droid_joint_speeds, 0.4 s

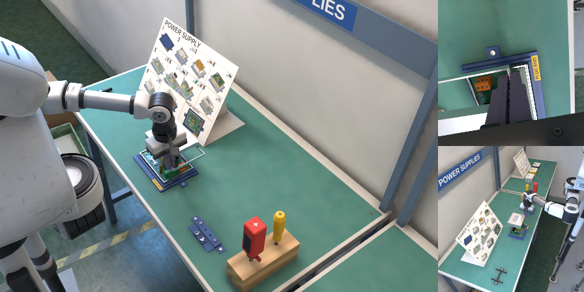R joints -101 100 91 132 84 81 52, 542 204 108, 4 1 -100, -99 -12 -4, 1. Torso joints 669. Base. Camera 211 -682 1094, 35 62 -70, 87 -49 0

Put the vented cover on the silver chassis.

[-0.20, -0.07, 0.15, 0.03, 0.15, -0.07, 0.18, 1.00, 0.000, 0.000, 0.000, 0.000]
